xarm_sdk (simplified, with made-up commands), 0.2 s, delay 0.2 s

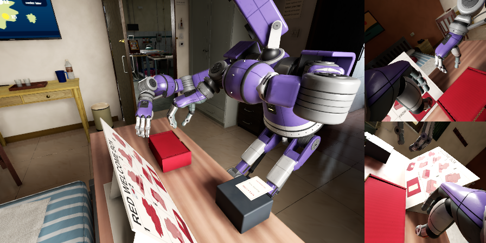R 618 -126 881, 15 16 -98, 39 90 21, 35, tips 15 20 125, 21 70 125, 4 71 125, -13 70 122. L 521 10 965, 18 -8 -98, -94 29 -19, 16, tips 16 -34 122, 21 -64 125, 4 -66 124, -12 -69 122. Base. Camera 762 561 1254, -37 -82 -43, -91 42 -2
right.set_servo_cartesian([617.6, -125.8, 880.8, 168.1, 4.0, 155.4])
right.set_gripper_position(308)
right.move_thumb(15.2, 20.4, 124.7)
right.move_index(21.2, 69.8, 125.2)
right.move_middle(3.9, 70.5, 125.3)
right.move_ring(-12.7, 70.0, 121.8)
left.set_servo_cartesian([520.6, 9.9, 964.6, -168.9, -1.3, -107.5])
left.set_gripper_position(144)
left.move_thumb(15.9, -33.9, 122.5)
left.move_index(20.7, -64.3, 124.7)
left.move_middle(4.0, -66.0, 124.4)
left.move_ring(-12.0, -68.6, 121.7)
base.move(0.0, 0.0, 0.0)

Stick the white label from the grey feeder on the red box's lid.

right.set_servo_cartesian([611.6, -122.5, 890.5, 159.6, 3.6, 139.1])
right.set_gripper_position(56)
right.move_thumb(15.7, 36.1, 120.9)
right.move_index(20.7, 61.8, 123.3)
right.move_middle(4.0, 65.5, 123.9)
right.move_ring(-12.7, 69.2, 121.9)
left.set_servo_cartesian([528.7, 57.8, 1013.6, -160.5, -0.2, -115.0])
left.set_gripper_position(248)
left.move_thumb(15.4, -24.9, 124.4)
left.move_index(21.1, -67.8, 125.8)
left.move_middle(4.1, -68.5, 125.2)
left.move_ring(-12.1, -69.2, 121.7)
base.move(0.1, 0.1, 0.0)
